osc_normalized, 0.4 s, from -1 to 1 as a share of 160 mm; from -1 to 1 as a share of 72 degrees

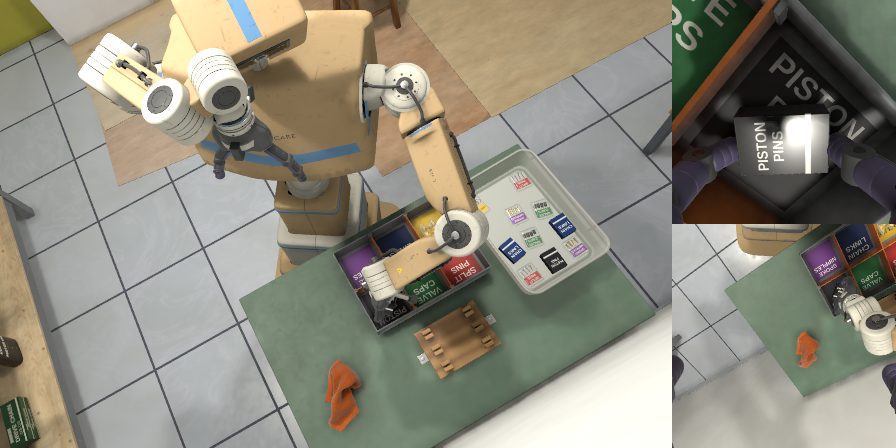R 254 44 618, 9 0 -100, 0 100 0, 126, tips 0 -74 146, 0 74 147. L 325 238 25, 1 0 -100, 98 -19 1, 52, tips 0 34 146, 0 -35 146. Base. Camera 658 331 1440, -36 -16 -92, -10 99 -13

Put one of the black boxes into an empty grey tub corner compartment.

[0.000, 0.000, 0.000, 0.000, 0.000, 0.000, -1.00, 0.000, 0.000, 0.000, 0.000, 0.000, 0.000, 0.002, 0.003, 0.135, 0.000, 0.000, 0.000, 0.12, 0.000, 0.100, 0.018, 0.000, -0.133, 0.025, 0.000, 0.000, 0.000]
